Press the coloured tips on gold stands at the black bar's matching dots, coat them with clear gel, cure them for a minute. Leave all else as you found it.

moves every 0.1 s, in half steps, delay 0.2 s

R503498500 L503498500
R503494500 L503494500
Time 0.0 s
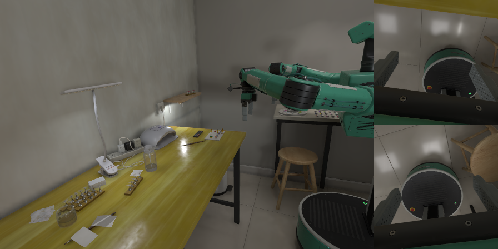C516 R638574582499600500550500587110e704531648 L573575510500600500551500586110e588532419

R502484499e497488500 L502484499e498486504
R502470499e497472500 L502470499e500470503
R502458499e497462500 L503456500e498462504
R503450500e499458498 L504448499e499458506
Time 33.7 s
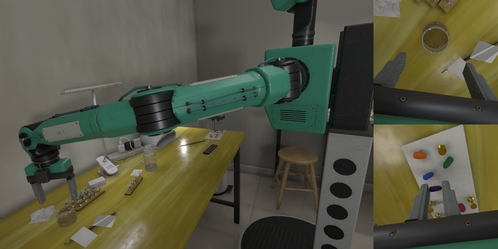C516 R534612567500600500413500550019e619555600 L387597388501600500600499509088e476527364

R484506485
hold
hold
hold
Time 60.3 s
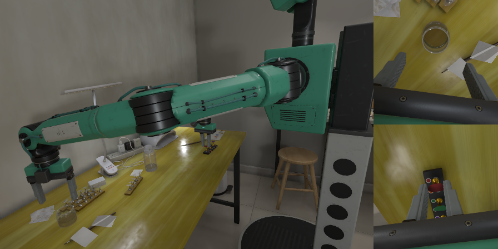C516 R515612508500600500415500552023e579562576 L387597388501600500600499509088e477526364

hold
hold
R503498500498500501510
R503498500498500501508
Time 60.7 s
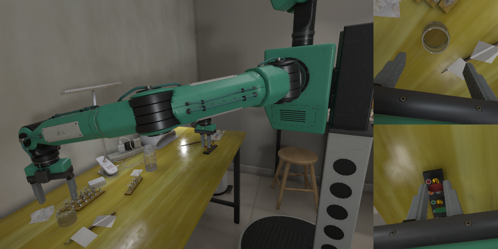C516 R515613508500600500415500552023e579562576 L387597388501600500600499509088e477526364

hold
hold
hold
hold
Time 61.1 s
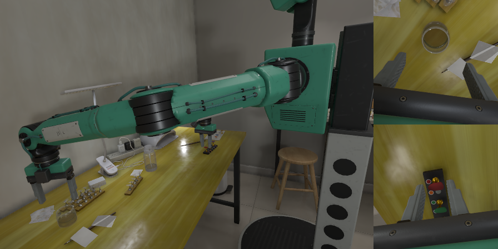C516 R515613508500600499415500552033e579562576 L387597388501600500600499509088e477526364

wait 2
R504488505
R506476515500498500500
R515470534500494500500
R525472554500492500500
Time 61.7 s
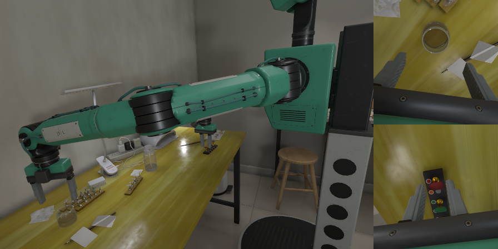C516 R515612508500600499415500552031e580562576 L387597388501600500600499509088e477526364

R532482573500490500500e547472550
R538492587500490500500e560474553
R540496593500490500500
R541500594500488500500
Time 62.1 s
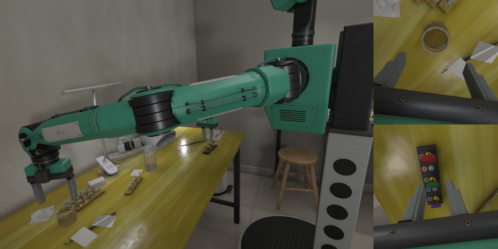C516 R520607522500600500411500546031e591556588 L387597388501600500600499509088e477526364

R540500593500488500500
R540500593500488500500
R540502590500490500500
R540504590500490500500
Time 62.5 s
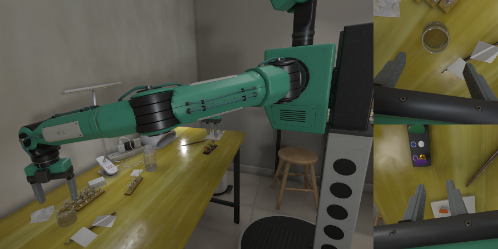C516 R528607543500600499408500538031e608552598 L387597388501600500600499509088e476527364

R536512581502488499500
R530518567502490499500
R521522544501492502500
R512520526501494502500
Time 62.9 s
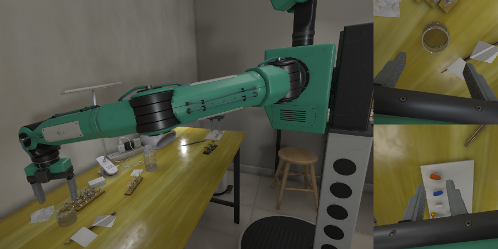C516 R536609561500600500405500530031e622550602 L387597388501600500600499509088e476527364

R506512511500496500500
hold
hold
hold
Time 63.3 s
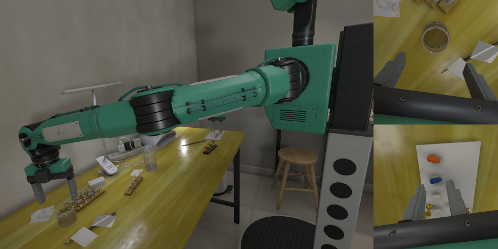C516 R538613566500600500404500527031e624550603 L387597388501600500600499509088e476527364

R502504499500496500500
R500512497500492500500
R500518497500490500500
R502520499501492502500
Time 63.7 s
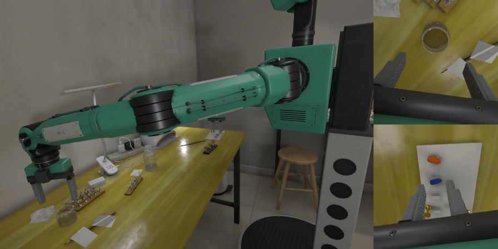C516 R538614566500600500403500524031e624550602 L387597388501600500600499509088e476527364

R502518499
R502514499
R503506500500500500500e496496501
R503502500
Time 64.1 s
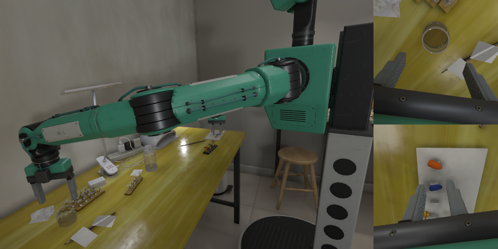C516 R537619566500600500402500520031e624552602 L387597388501600500600499509088e476527364

hold
hold
R501498502500500500469
hold
hold
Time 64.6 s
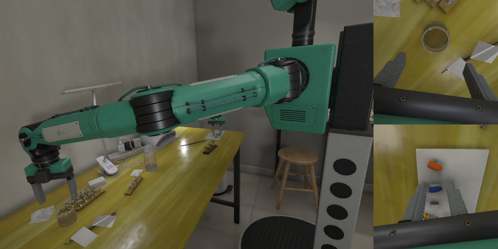C516 R538619566500600500402500520031e623551602 L387597388501600500600499509088e476527364

hold
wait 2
R503488500
R502476503500502500500
R500466513500504500500
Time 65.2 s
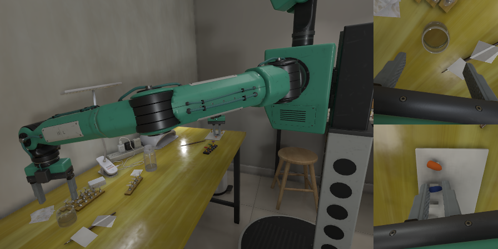C516 R537618566500600500402500520020e623551602 L387597388501600500600499509088e476527364

R496464525498508501500
R489470548498510501500
R485480566500510500500
R484494575500510500500
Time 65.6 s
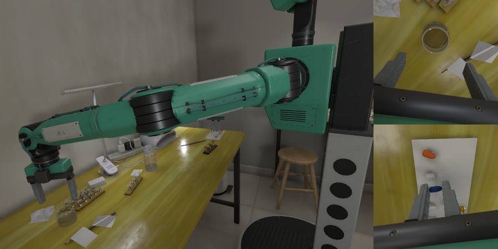C516 R536612570500600500403500524020e624549603 L387597388501600500600499509088e476527364

R482506573500510500500
R487510560501510502500
R491512542501508502500
R497508522
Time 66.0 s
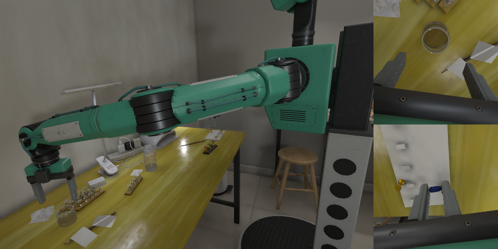C516 R532612587500600499405500533020e624547603 L387597388501600500600499509088e476527364

hold
hold
hold
R503502500
R503506500
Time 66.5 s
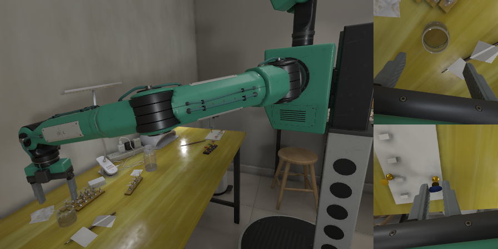C516 R531613590500600500406500534020e624547603 L387597388501600500600499509088e476527364

R502508499
R503510498
R503508498
R503504500
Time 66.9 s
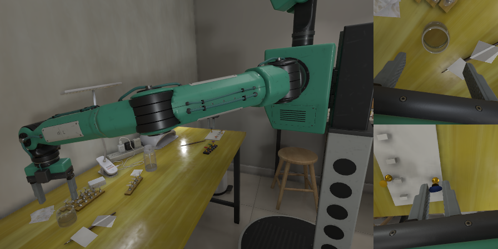C516 R531615590500600500406500534020e624548603 L387597388501600500600499509088e476527364

R503502500
hold
hold
R503494500
R503484500
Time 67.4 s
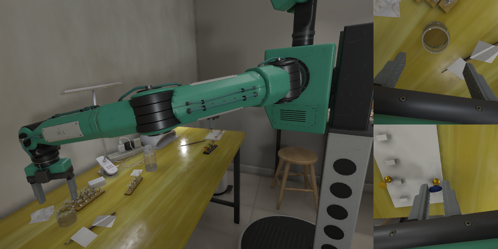C516 R531615590500600500406500534020e624549603 L387597388501600500600499509088e476527364

R502470499500502500500
R502458496500504500500
R500454483500506500500e491478504
R496458465500506500500e484482502
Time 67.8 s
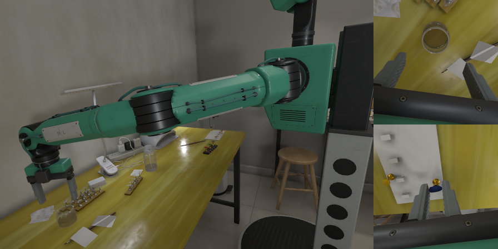C516 R531610589500600500407500536020e624547604 L387597388501600500600499509088e476527364

R494468442500506500500
R494478422500506500500
R492490409500506500500
R490496403500506500500
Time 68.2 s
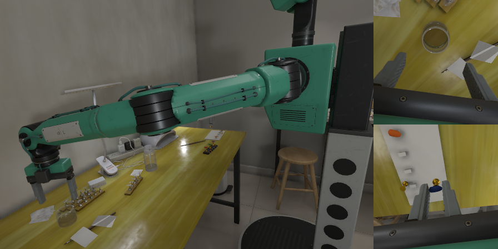C516 R530603580500600500408500540020e622544604 L387597388501600500600499509088e476527364

R490500400499504498500
R491500402499504498500
R491498402500506500500
R491498402498506501500e442514473
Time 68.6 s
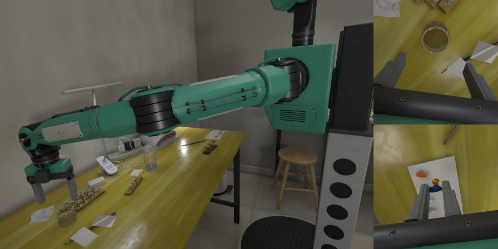C516 R527602555500600500410500544020e610548600 L387597388501600500600499509088e476527364

R491500404498506501500e441512472
R490504407500506500500
R492510419500506500500
R494518429498506501500
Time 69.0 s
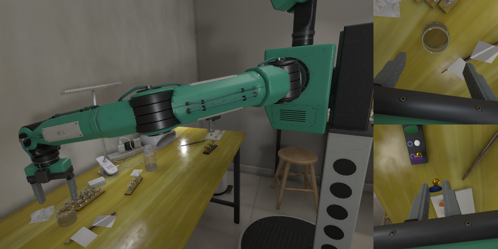C516 R525603534500600500412500548020e597552593 L387597388501600500600499509088e476527364

R498528454498504501500
R499532476500502500500
R501528492500502500500
R503520498500502500500
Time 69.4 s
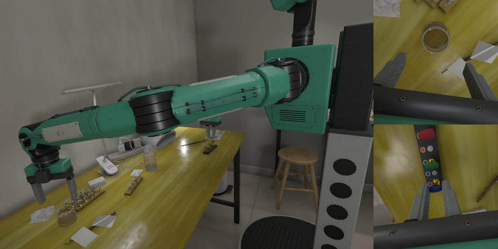C516 R523609523500600500414500551020e591557588 L387597388501600500600499509088e477527364

R503510500
hold
hold
hold
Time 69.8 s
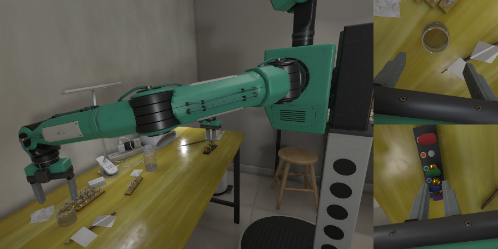C516 R523612522500600500414500552020e591558587 L387597388501600500600499509088e477527364

R503500500
R503504500
R504506502
R504506502
R503504500
R503502500
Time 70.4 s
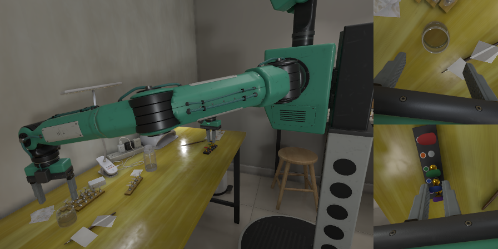C516 R524613522500600500414500552020e591559587 L387597388501600500600499509088e477527364

hold
R503500500
hold
hold
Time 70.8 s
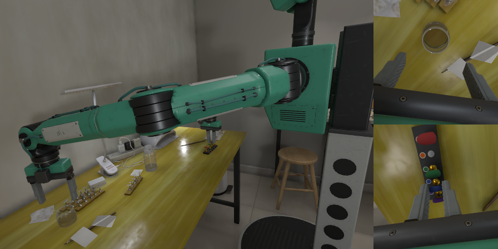C516 R524614523500600500414500552020e592559587 L387597388501600500600499509088e476527364

R502498499500500500510
R502498499500500500508
hold
hold
hold
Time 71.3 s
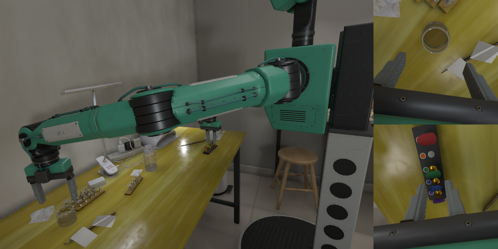C516 R524614522500600500414500552028e592559587 L387597388501600500600499509088e476527364

hold
R505488506500502500500
R508478514500504500505
R511472532500506503500
R518472551500508503500
R524480569500510500500
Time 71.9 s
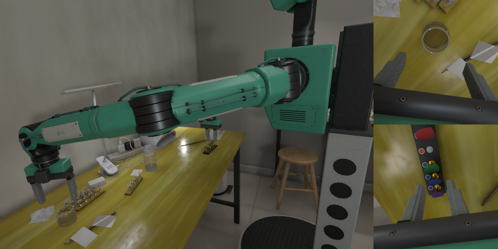C516 R524611525500600500415500553033e592558588 L387597388501600500600499509088e476527364

R528490581500512500500
R529498588500514500500
R529504586500514500500
R528512577500514500500
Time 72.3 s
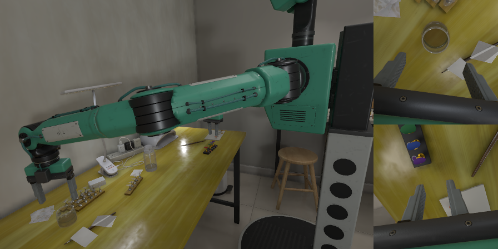C516 R530608543499600500421500562033e607554597 L387597388501600500600499509088e476527364

R524518562500512500500e544492515
R517522542500510500500
R509520526500508500500
R504512509
